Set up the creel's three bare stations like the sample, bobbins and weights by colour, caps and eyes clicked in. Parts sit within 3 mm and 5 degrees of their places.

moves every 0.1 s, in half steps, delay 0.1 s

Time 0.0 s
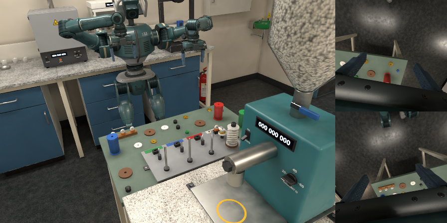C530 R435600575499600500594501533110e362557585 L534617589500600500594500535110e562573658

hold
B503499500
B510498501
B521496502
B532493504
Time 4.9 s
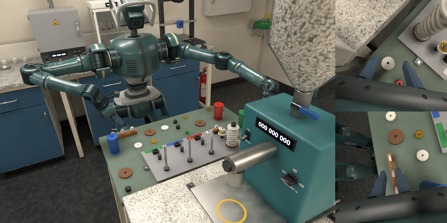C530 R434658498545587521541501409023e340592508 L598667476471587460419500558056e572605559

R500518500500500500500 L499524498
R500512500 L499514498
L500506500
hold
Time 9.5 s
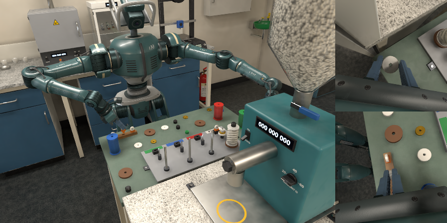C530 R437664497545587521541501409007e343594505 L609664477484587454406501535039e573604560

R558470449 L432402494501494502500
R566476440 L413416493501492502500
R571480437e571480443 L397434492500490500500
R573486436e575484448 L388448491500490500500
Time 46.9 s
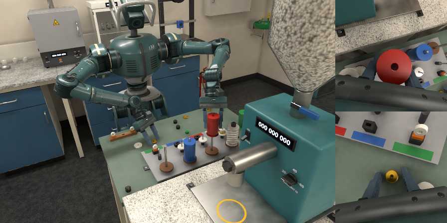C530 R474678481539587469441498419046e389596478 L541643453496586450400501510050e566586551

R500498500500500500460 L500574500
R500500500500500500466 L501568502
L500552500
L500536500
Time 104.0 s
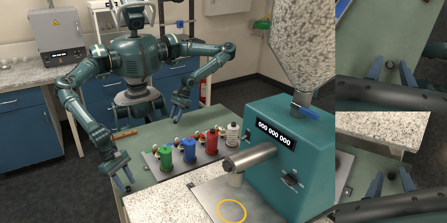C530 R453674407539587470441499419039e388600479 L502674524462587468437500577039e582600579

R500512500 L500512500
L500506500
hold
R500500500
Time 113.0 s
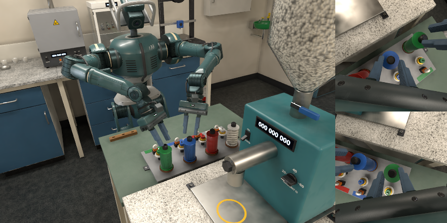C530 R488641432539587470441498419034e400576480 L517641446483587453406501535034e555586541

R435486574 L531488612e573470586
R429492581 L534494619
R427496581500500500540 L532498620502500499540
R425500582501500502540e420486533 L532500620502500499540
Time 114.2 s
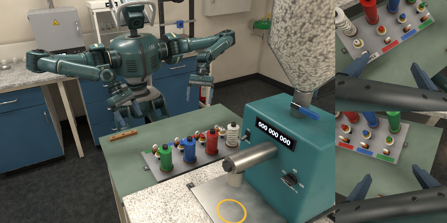C530 R453639471539587470440498420100e359573494 L533639507482586452406500535102e584584595

R495500504 L501502510
hold
L500500500
hold
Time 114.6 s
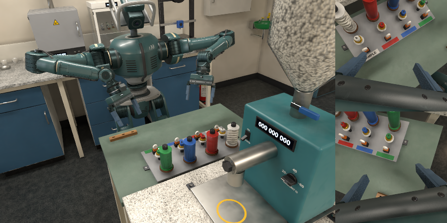C530 R452639472538587470440499420110e358574495 L533639509482586453406500535110e584585598

hold
hold
hold
hold
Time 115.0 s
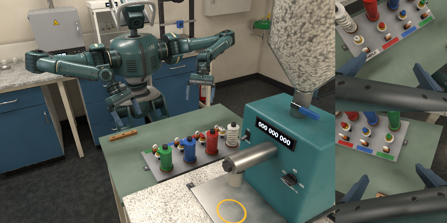C530 R452639472538587470441499420110e358574495 L533639509482586453406500535110e584585598

hold
hold
hold
hold
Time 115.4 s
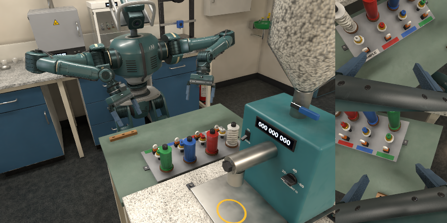C530 R452639472538587470441499420110e358574495 L533639509482586453406500535110e584585598

done
